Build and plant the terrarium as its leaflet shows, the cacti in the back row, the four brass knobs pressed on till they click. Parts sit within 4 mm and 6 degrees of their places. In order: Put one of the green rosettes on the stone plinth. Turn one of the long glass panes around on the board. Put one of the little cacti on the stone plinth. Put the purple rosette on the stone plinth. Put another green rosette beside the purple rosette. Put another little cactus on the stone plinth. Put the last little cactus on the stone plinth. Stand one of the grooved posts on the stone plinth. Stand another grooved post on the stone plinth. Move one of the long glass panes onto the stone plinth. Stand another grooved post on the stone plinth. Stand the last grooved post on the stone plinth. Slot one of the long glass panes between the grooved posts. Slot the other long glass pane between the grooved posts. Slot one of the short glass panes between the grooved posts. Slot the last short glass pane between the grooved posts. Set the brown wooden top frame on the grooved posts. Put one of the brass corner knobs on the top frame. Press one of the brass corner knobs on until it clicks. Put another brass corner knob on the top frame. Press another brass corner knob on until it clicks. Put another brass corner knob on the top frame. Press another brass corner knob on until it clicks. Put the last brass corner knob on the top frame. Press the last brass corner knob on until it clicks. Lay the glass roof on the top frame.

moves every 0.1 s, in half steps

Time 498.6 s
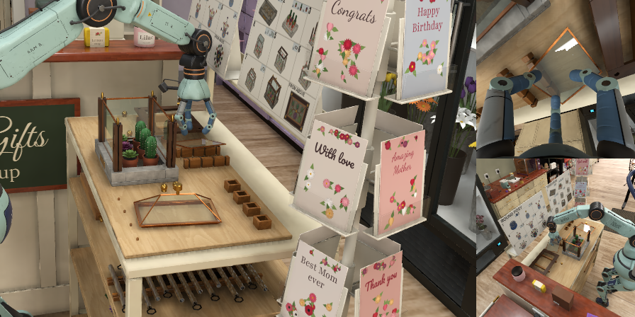C522 R479666717503600492563504577051t500466646i529517647m471517646e416574669

R500512500
R500524500
R500530500
R500528500
R499524499
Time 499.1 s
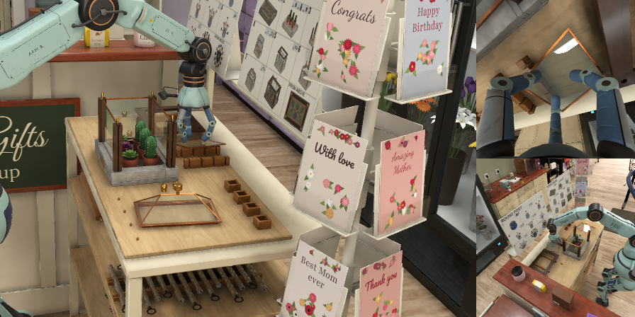C522 R479673717503600492563504577051t500466646i529517647m471517646e417576670

R500518500
R500510500
hold
hold
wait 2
R505504488
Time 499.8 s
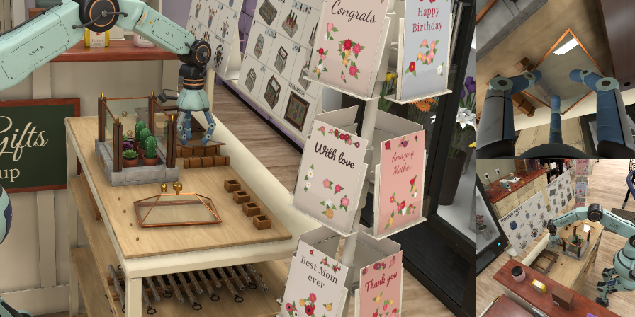C522 R479674717503600492563504577051t500466646i529517647m471517646e417577670

R509502478
R511502472500498500500t500498501
R512502471500494500500m499500501
R511504472499488501500
R510504477500482503500t500496502m498500501
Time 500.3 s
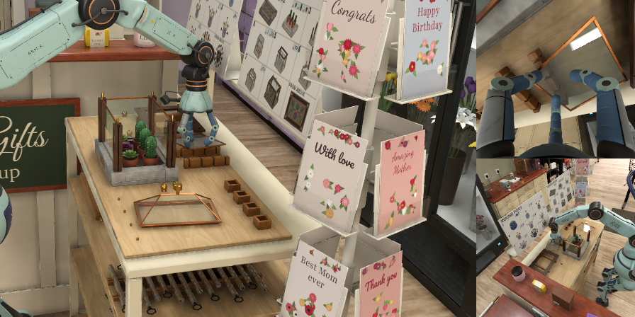C522 R481673711503600492558505581050t500467646i529517646m472517646e418575667

R510504477500474503500
R511506475500468503500
R511506475503466503500
R513508474507466504500
R511508472507466504500
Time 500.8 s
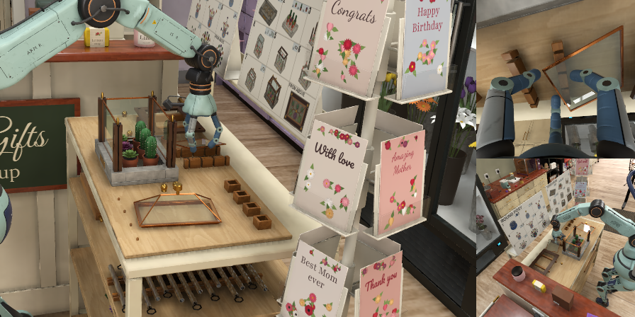C522 R484673705502600497532503595054t500464648i530519646m470517647e419573663

R511506475507466504500t500501499
R510506474504464504500t500502499i499497501m501500500
R513506474501464501500i498494501m501500500
R513508474499464499500
R511508475499464499500i497492500
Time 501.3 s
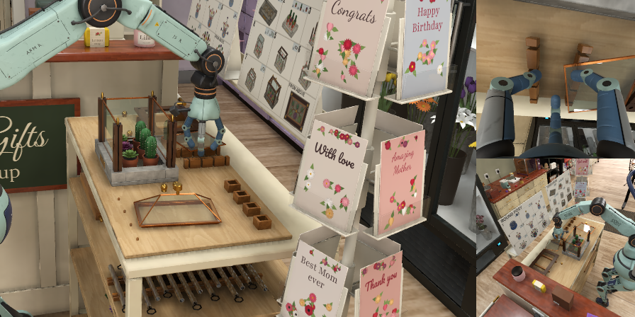C522 R487673699500600501500499600052t500466647i529518647m471517647e421571659

R510508477499462499500i499494500
R511506475499464499500
R510504477499466499500
R509502481499468499500i501502500
R505500486499476499500i501503500
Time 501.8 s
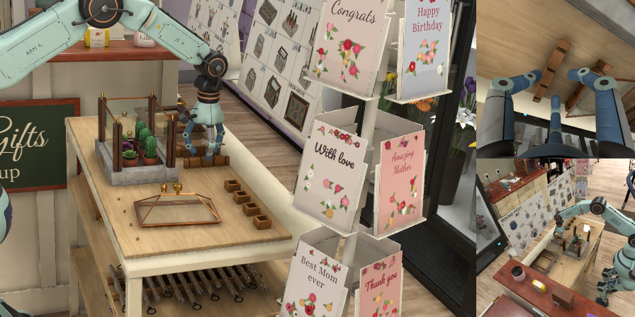C522 R489674693500600500469500595050t500466647i529514647m471517647e422571656

R504498490499484499500i501503500
Ri500502500
R501500499500498500500
hold
hold
hold
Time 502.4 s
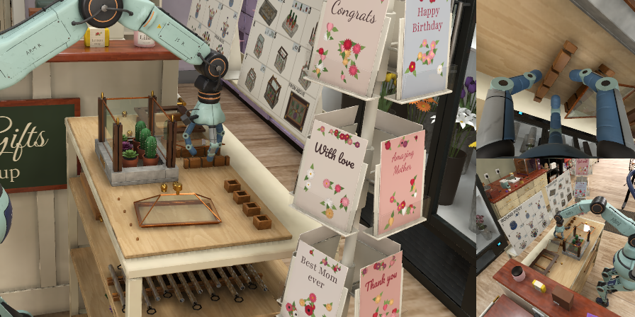C522 R490674692500600500464500593051t500466647i529517647m471517647e423571656

R500482500
R500466500
R500460500
R500466500
R500480500
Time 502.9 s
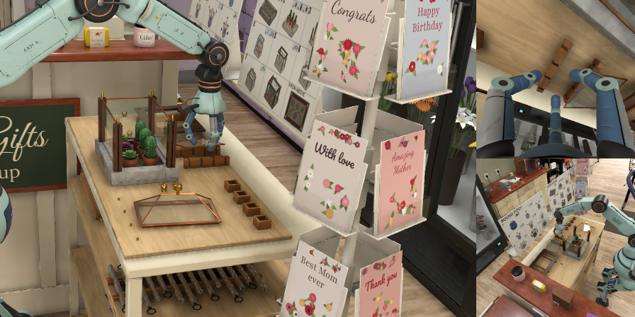C522 R490666692500600500464500593051t500466647i529517647m471517647e421568654

R500494500
hold
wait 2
Rt500480501i513508501m506496502
Rt500478501i515509502
Rt500479500i515509501m506496502
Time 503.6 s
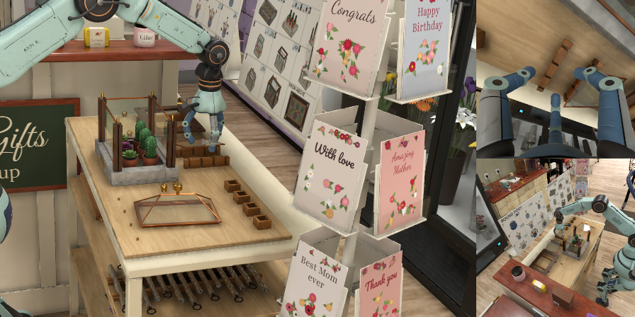C522 R490665692500600500464500593066t500451648i539522648m474515649e420567654

Rt500487500i515509499m507496501
Rt500491500i515509498m508496500
Rt500493500i512507499m509495499
Rt500493500i508505499m510494498
Rt500494500i506503500m510494497
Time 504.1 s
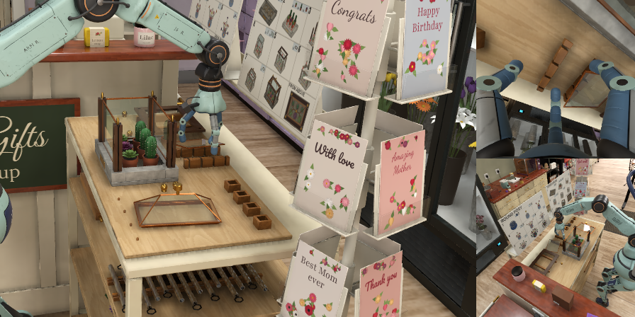C522 R490665692500600500464500593083t500434648i558534647m486508649e420567654

Rt500494500i506503500
Rt500494500i505503500
Rt500494500i505503500
Rt500494499i505503499
R500496500t500493499i505503499
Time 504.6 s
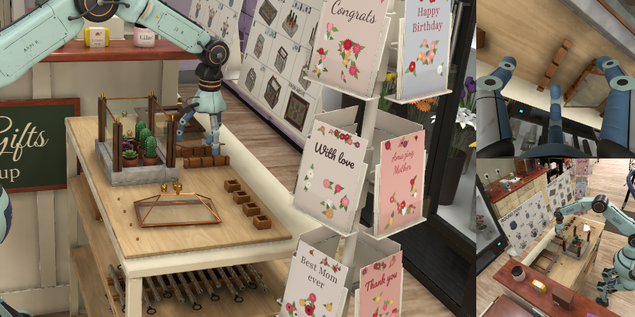C522 R490665692500600500464500593091t500424648i567539647m493504646e420567654

R499480501t500493498i505503499
R497458503500504500500t500493498i505503499
R489434509501514499500t500493497i505503498
R480422514503524500500t500494498i503502499
R473428519503532500500t500495498
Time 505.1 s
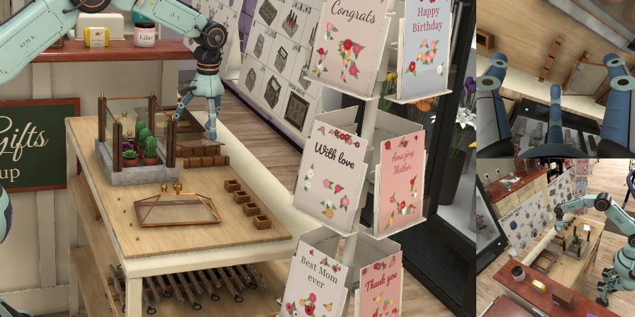C522 R487652694501600501474499596105t500413644i574543645m493504646e416561653

R470444522503536500500t500496499
R470456522503536500500
R473464519503536500500t500499500
R478472516501536499500t500501500
R481478513501536499500
